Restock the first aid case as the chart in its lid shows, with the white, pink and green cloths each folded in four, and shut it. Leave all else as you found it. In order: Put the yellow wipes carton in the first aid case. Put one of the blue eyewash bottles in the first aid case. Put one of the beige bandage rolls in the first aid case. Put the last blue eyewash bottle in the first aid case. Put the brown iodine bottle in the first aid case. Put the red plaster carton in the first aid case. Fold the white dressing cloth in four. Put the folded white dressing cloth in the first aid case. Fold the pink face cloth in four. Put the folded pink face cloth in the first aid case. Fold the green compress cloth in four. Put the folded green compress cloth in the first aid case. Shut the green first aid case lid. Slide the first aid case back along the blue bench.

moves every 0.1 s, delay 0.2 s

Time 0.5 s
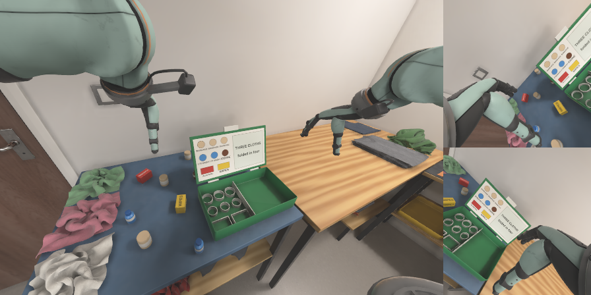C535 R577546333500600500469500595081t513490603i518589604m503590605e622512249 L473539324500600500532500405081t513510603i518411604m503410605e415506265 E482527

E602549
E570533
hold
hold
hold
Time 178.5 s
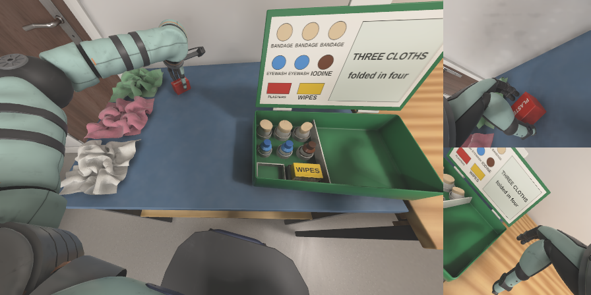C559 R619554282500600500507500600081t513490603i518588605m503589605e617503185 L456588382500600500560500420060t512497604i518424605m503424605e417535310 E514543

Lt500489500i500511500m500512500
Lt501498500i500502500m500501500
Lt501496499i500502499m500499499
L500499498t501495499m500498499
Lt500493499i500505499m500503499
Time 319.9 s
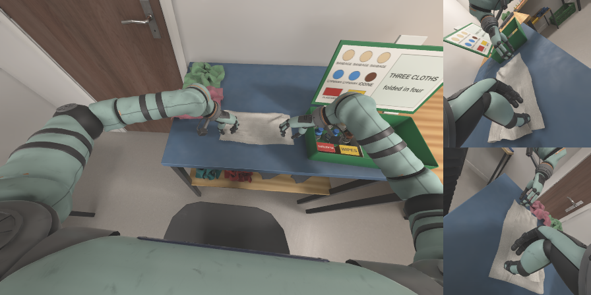C562 R566619327500600500407500537022t513522605i518556605m503557605e619588255 L508619332499600501402499480022t513478605i518444606m504444605e415571307 E506554

R499504496500484500500 L499503496500514501500
R499504497500485499500 L499505497500513501500
R499505498500488499500 L500506498500510500500
R499506499500493500500 L500507499500506500500
R499509499 L499509499
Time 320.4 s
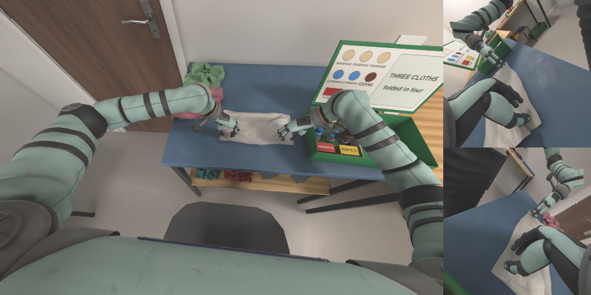C562 R566622325500600500400500508022t513522605i518556605m503557605e617587260 L507622331499600500400499505022t513478605i518444606m504444605e417571307 E506554

R499508499 L499508499
R500503499
hold
hold
Li500499500
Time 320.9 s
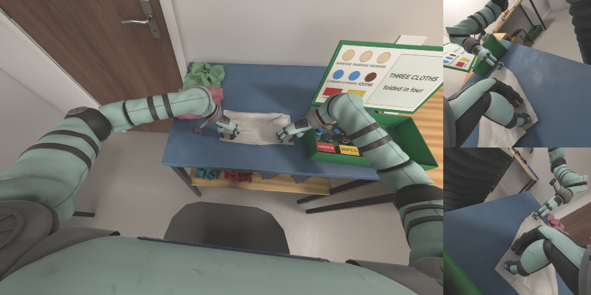C562 R566626326500600500400500504022t513522605i518556605m503557605e616588260 L507625331499600500400499509022t513478605i518444605m504444605e419573307 E506554

R499500499 L499500499
R499501499
L499501499
Li500499500
hold
L500502499t500499499
hold
R500502499
L499501499t501500500
Lm500499500
Rt500501500i500501501 Lt500501500
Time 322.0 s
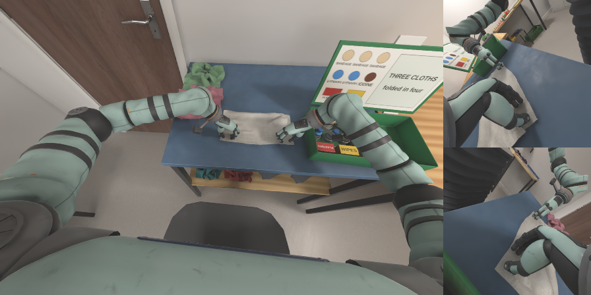C562 R566626326500600500400500504022t512522604i518556605m503557605e616588261 L508626331499600500400499509021t513477604i517444605m504444605e419574307 E506554

hold
Ri499501501
Rt501504499i500498500m500499500 Lt500496500i500501500m500501500
R499501499t501511497i500494498m500496499 Lt501486497i500508498m500504499
Rt502517495i500490497m500494498 L499502500t502476491i500514495m500508497
R500501500t501513496 Lt502477491i500515495m500509497
Rt500505499i499494499m500498500 Lt501489496i500509498m500505499
R501501499t500498501i499498499 Lt500499500i499505499m500501500
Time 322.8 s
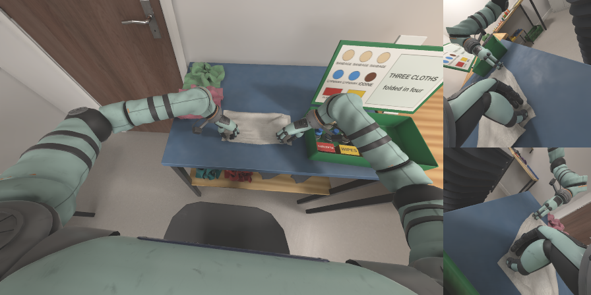C562 R565626326500600500400500504010t513531602i518552604m503554604e616588261 L508626331499600500400499509006t513467602i518449604m504447604e419574307 E506554

Rt500496502i500499500m500500501 L498501499t500502501i499503500m500500501
Rt500496501 Lt500503502i500502500
Rt499496501
R500502499t499496502i500501501 Lt500505502i500499501m500499501
Ri500502501m500501501 Lt499506502i500498501m500498501
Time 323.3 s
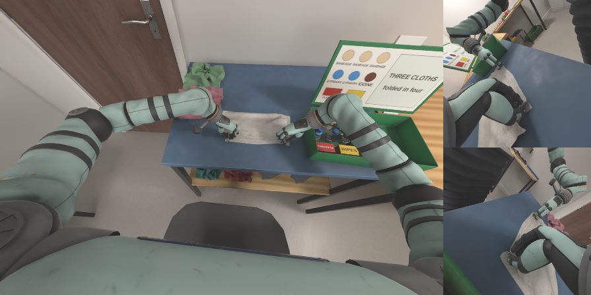C562 R566626326499600500400499504007t514532602i518551604m503553604e616589261 L508626331499600500400499509003t513466602i517450604m504449604e419574307 E506554

Rt500504500i500498500m500499500 Lt499506501i500497501
Rt501510497i500494498m500496499 Lm500498501
Rt501507498i500496499m500497499 Lt500503500i500497501
Rt501506498i500495499m500497499 Lt500499500i500498501
Rt501504499 Lt501492499i500502500m500501500
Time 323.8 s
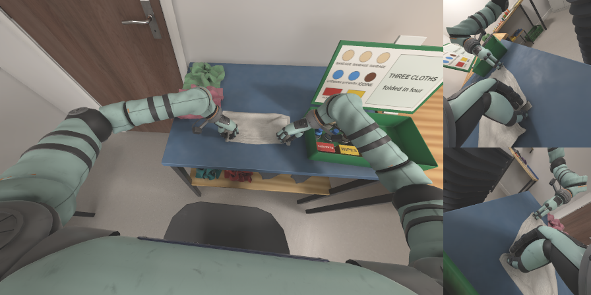C562 R565626326500600500400500504006t513533603i518550604m503552605e616589261 L508626331499600500400499509010t513472604i518450604m504449605e419574307 E506554

Rt501510496i499492497m500495498 Lt501484495i500507497m500504498
R501502499t502516493i499488495m501494498 Lt499500500i500499500m500500501
R501501499t502514494i499489496 Lt500494497i500506498m500503499
Lt502487494i499511496m500506498
Rt503511495 Lt503478490i499516494m500508497
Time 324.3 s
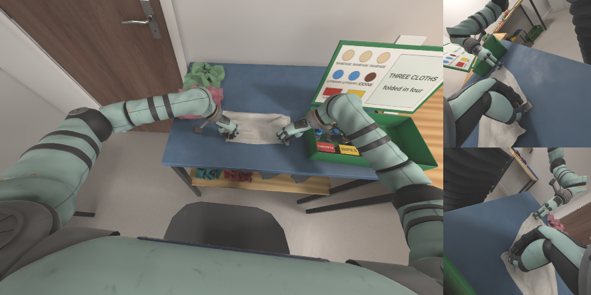C562 R565626326499600500400499504003t512535602i517550604m503551604e616589261 L508626331499600500400499509003t513465602i518450604m504449604e419574307 E506554

R501502499t503510496 Lt503480490
Rt504518491i500485493m500492497 Lt503479488i500517492m501508496
Rt505521488i500482492m500490496 Li500519492m501509496
Rt505523487i499481491 Lt504479488
R502501499
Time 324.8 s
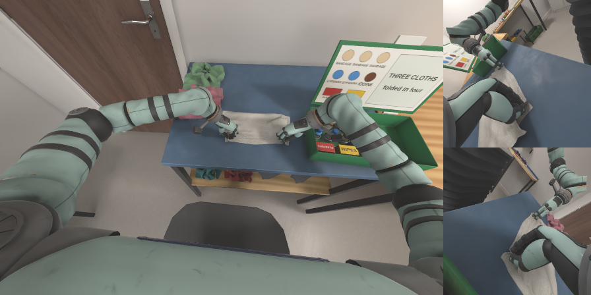C562 R565626326499600501400499504001t511537602i517549605m504551604e616589261 L508626331499600500400499509000t512462601i516451604m503451604e419574307 E506554

Lt505478487i501520491m500509496
Rt506523487i500481491m500489496
R502502499
Lm500510496
hold
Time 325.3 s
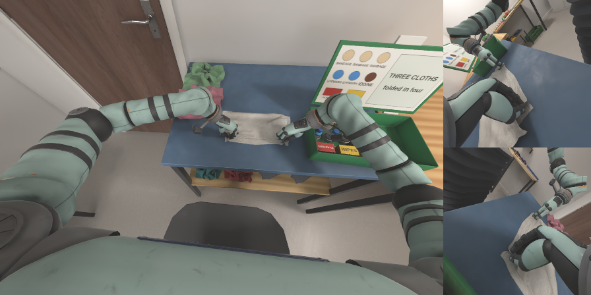C562 R565626326499600500400499504000t511537602i518549604m504551604e616589261 L508626331499600500400499509000t513462601i517451604m504452604e419574307 E506554

Li499520491
Lt504477487
hold
L497502500500500501500
Li497520490
hold
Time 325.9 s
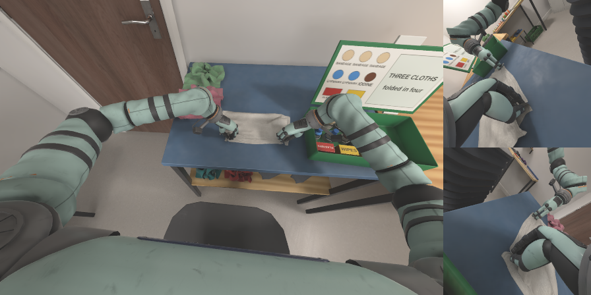C562 R565626326499600500400499504000t510537602i515549604m504550604e616589261 L508626331499600500400499509000t513461601i519451605m504452605e419574307 E506554

Rt506524486
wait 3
R502501500 L497501500
R500496501499501498500 L498496501
R499489502 L499489502
R498479502500502499500m500488495 L499480503500499500500m501510495
R498471501500503499500 L499473503
R498467501500503499500 L498468503500498500500m500510495
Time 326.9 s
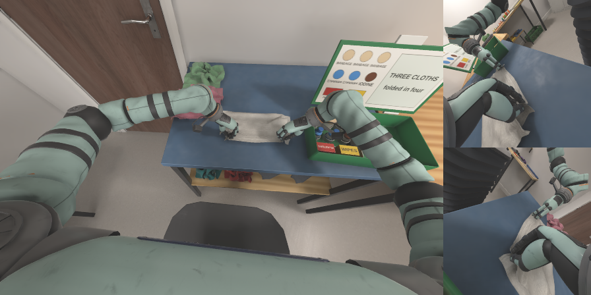C563 R564623326500600499400500505000t511537602i515548604m504551605e616587261 L508623331499600500400499509000t513460601i520452605m503453605e419572307 E506554

R498465502500503500500i501481491 L497464505
R499464502500503500500 L498464505500498500500
R500465502500503500500 L498464504500498500500
R499464501500503500500 L497464502500498500500i496520491
R499464499500503500500 L497464500
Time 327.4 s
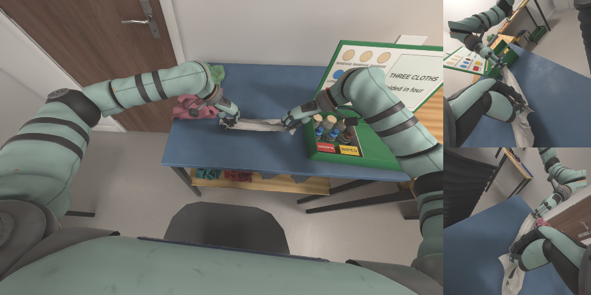C562 R563605328501600499401501510000t512537602i518548604m503551605e619578265 L508606334499600500400499505000t513460601i520453604m503453604e418563310 E506554

R499464496500503500500e504483505 L496464498
R498464494500503500500 L496464495t504478487m501510495
R498464493500503500500 L496464493i497520490
R499464491500503500500t505525486 L496464492
R499465490500503500500 L496464491
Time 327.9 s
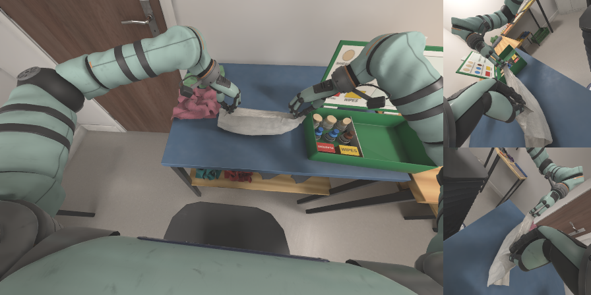C562 R562587326500600500401501516000t512537602i518548604m503551605e622568268 L507587333499600500400499504000t512460601i519454605m502453604e416551312 E506554

R498465489500503499500 L497465490
R498466488500502499500i498481491m501487494 L496466489
R499467486500502500500 L496467487
R499468484 L496468485
R499470482 L497469483
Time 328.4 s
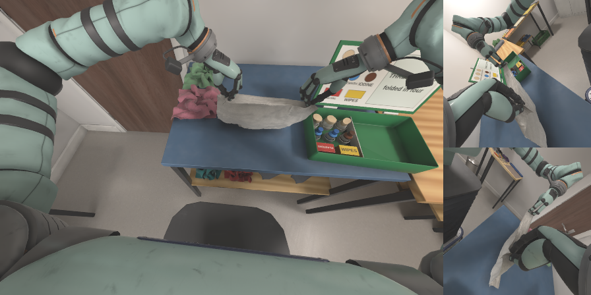C562 R561569321501600500402501520000t512537602i518548605m503551605e626555268 L506569328499600500400499504000t511460601i518453605m502453604e414540312 E506554

R499474483 L497473483
R498478484 L497479484
R499484488e501492498 L497484488
R499489492e500497500 L497489492
R499494495 L497494496
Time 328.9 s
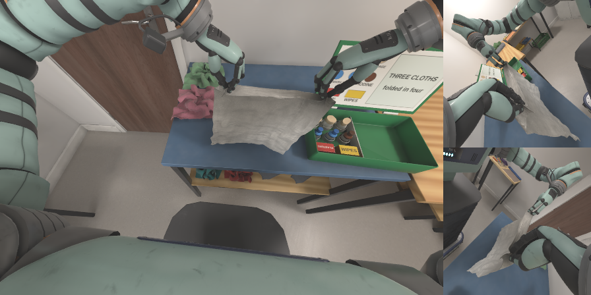C562 R560556313501600500402501521000t512537602i518548605m502551605e628545265 L505556320499600500400499504000t511460601i518453605m502453604e413530310 E506554

L498497498
R501498499
hold
hold
hold
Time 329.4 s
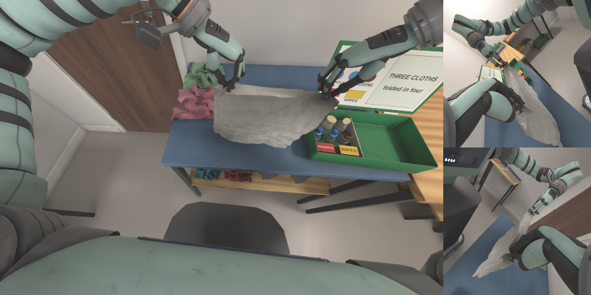C562 R560554312501600500402501521000t512537602i518548605m502551605e629544265 L505554319499600500400499504000t511460601i518453605m502453604e413528309 E506554

hold
hold
hold
hold
hold
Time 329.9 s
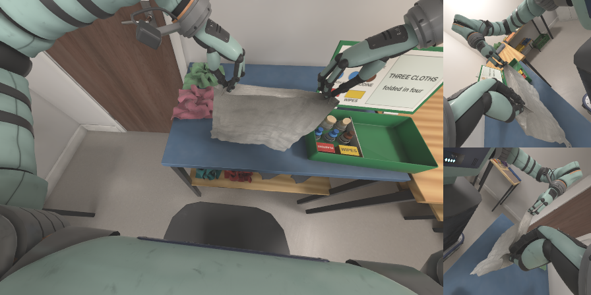C562 R560554312501600500402501521000t512537602i518548605m502551605e629544265 L505554319499600500400499504000t511460601i518453605m502453604e413528310 E506554

hold
hold
hold
hold
hold
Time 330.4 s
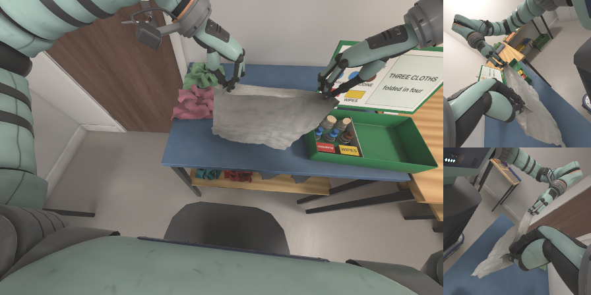C562 R560554312501600500402501521000t512537602i518548605m502551605e629544265 L505554319499600500400499504000t511460601i518453605m502453604e413529310 E506554

hold
hold
hold
hold
hold
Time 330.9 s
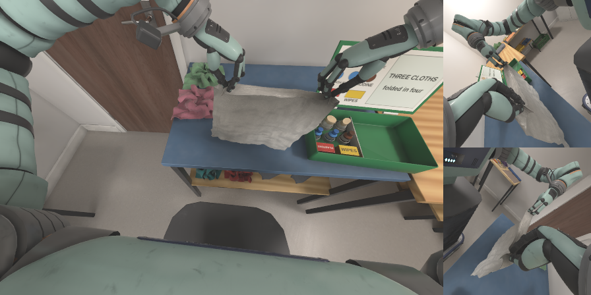C562 R560554312501600500402501521000t512537602i518548605m502551605e629544265 L505554319499600500400499504000t511460601i518453605m502453604e413529310 E506554

hold
hold
hold
hold
hold
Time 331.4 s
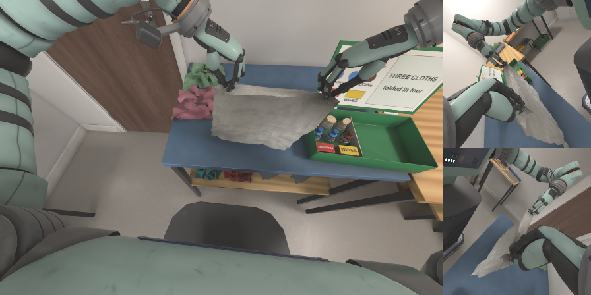C562 R560554312501600500402501521000t512537602i518548605m502551605e629544265 L505554319499600500400499504000t511460601i518453605m502453604e413529310 E506554

hold
R501499492 L500499493
R502501486 L502501486
R503504483 L503504483501499500500
R503506484 L503506484
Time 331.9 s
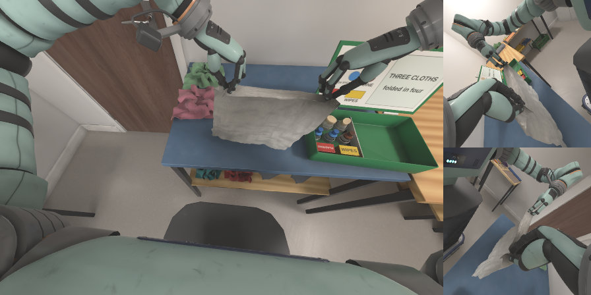C562 R560554310501600500402501521000t512537602i518547605m502550605e629544264 L505554317499600500400499504000t511460601i518453605m502453604e413528309 E506554

R502510492500500500500 L502510492
R501513502 L501513502
R502514511 L500514511
R502513517 L501513517
R502510519 L501510519
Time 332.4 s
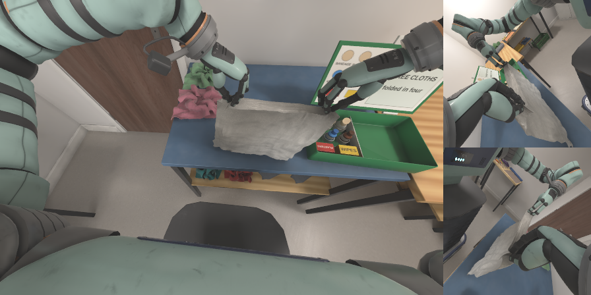C562 R562560307500600500402500521000t512537602i518547605m502550605e632546259 L507560314499600500400499504000t511460601i518453605m502454604e413530310 E506554

R502507520 L501508520
R502506520 L501506520
R503506520 L501506521
R503507520 L501508521
R502508520 L501509520
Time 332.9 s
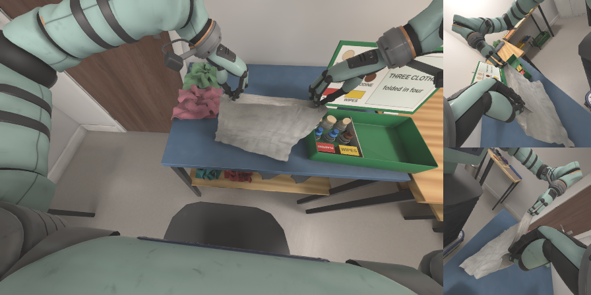C562 R563566318500600499402500521000t512537602i518547605m502550605e628551264 L508566325499600500400499504000t511460601i518453605m502454604e416536312 E506554

R502509520 L501509519
R502511519 L501510519
R502511518 L501511519
R503511518t505526485e490512511 L501512518
R503512517 L500512517
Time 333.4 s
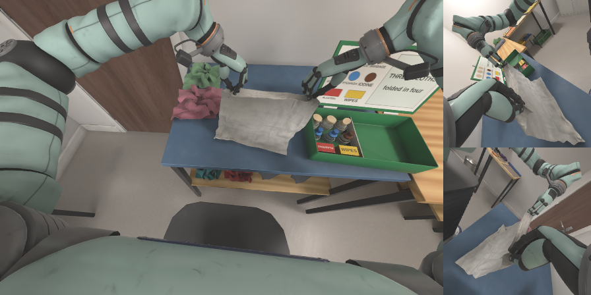C562 R564572329500600499402500521000t512537602i518547605m502550605e624555270 L510572336499600500400499504000t511460601i518453605m502454604e420540314 E506554

R502513516 L500513517
R502513516i498481490 L501513517
R502514517 L501514516
R502515517 L500515517
R501515516t504516490i498487493m501493497 L501515517
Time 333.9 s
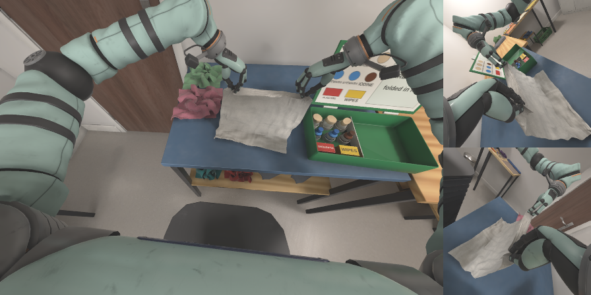C562 R566579339500600499402500521000t512542600i518545604m503546604e619560275 L511579346499600500400499504000t511460601i518453605m502454604e424546315 E506554

R501516515i498489494 L501516515
R501513511t501490507i500505504m501499502 L501513511
Rm501498502 L500506504
R499499499i499502503m501497501
R499498498t502497501i499498499m501498499
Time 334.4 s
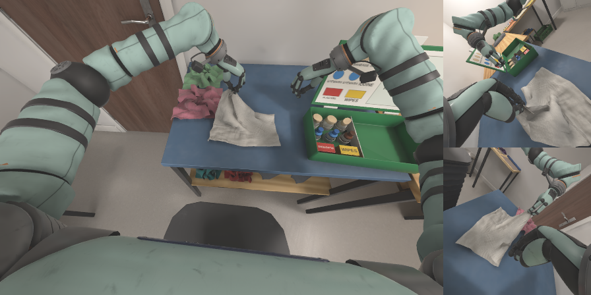C563 R567588347500600499402500521000t512546600i519543604m503545605e614565279 L512588354499600500400499504000t511460601i518453605m502454604e429551315 E506554

Rt501496501i499497499
Rt501495500i500498499m500498499
Rt501496500
Rt500496500i500499500
R498500497500502500500t500495501i501500501m500499500 L500501501500499500500
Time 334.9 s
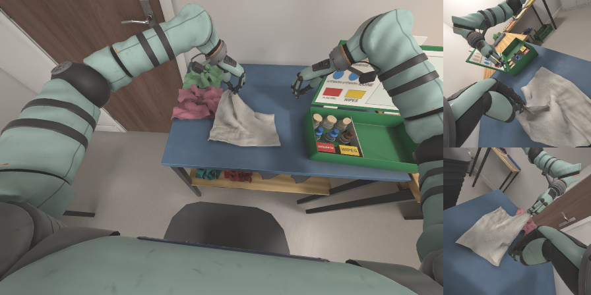C562 R567588347501600500402501521000t512544601i519543605m503544605e614565280 L512588354499600500400499503000t511460601i518453605m502454604e429552316 E506554

R497502495500506500500t500492502i501502501m500501500 L501504504500497500500
R495505493500510500500t499485502i501507501m500506500 L502508507500494500500
R494509491500513500500t499488502i500505501m500503500 L503511510500492500500
R493511490500516500500t499486502i501508501m500508501 L503514512500491500500
R493511490500517500500t500495501i500506501m500502500 L503515513501490499500
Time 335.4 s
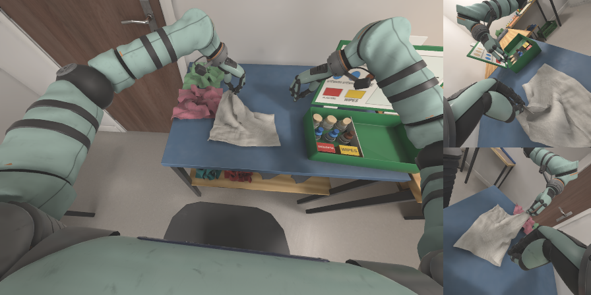C562 R565590345501600500405501532000t511536602i519544606m503545605e616567277 L513591356499600500400499497000t511460601i518453605m502454604e431553316 E506554

R493511490501517500500t501493501i500511501m500507500 L503515512501490499500
R492511489501518501500t501498501i499504500m500502500 L503515511500490500500
R493511490500518501500t501495501i499508499m500506500 L503514511500490500500
R494511490500518500500t501499500i500505499m501502500 L503514510501490500500
R493511490500518500500t501496500i500508499m501505500 L503514510501489500500
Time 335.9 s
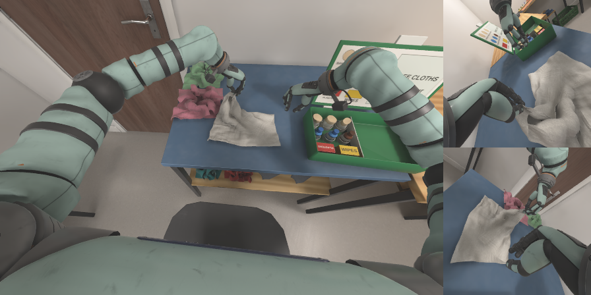C562 R562597340500600500421500561013t511525604i518549607m503552605e620571269 L515600364499600499402499479000t511460601i518453605m502454604e434556316 E506554

R493511490500517500500t501496501i500506499m500505500 L503514509501490499500
R494511491500517500500t501496501 L502514508501491499500
R494510491500518500500e497512495 L502514508500490500500
R494510491500518500500m500501500 L502514507500490500500
R495510491500518500500 L502514507501491500500
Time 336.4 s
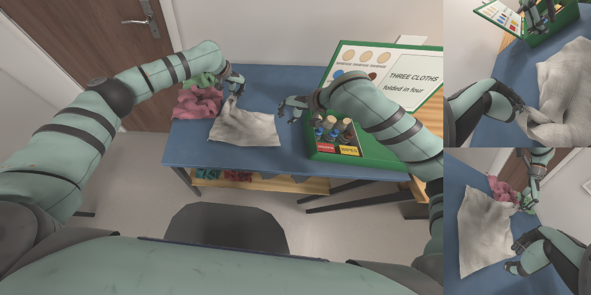C562 R559604335500600500446500584025t513520605i518558606m503558605e622575264 L517609370500600500408500461000t511460601i518453605m502454604e438560316 E506554

R495510491500518500500 L502513506501491500500
R495510492500517500500 L502512506501490500500
R495509493500516500500 L502511505500491500500
R496506494500514500500 L501509504500493500500
R497504495500510500500 L500506502501495500500
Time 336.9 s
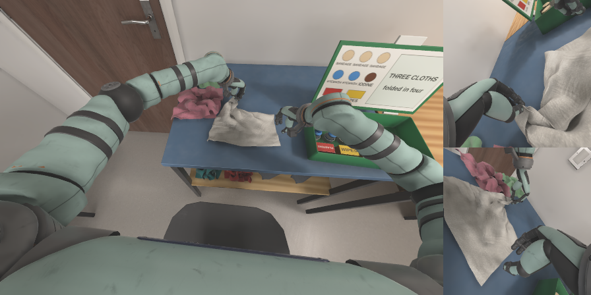C562 R556611331500600500477500597026t513520605i518558606m503559605e619581263 L519617374500600500417500445000t511460601i518454605m502454604e443563315 E506554

R498502496500506500500 L500504500501497500500
R498501497500504500500 L500502499500498500500
hold
hold
hold
